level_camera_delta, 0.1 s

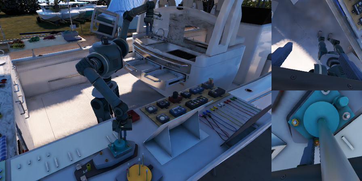R -79 773 765, 0 100 0, -100 0 -4, 12. L 115 330 1574, 0 100 0, -31 0 -95, 110. Base. Camera 865, 0 51 86, 100 0 0

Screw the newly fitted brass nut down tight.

R499501500500554500497 L500500500 B500500500
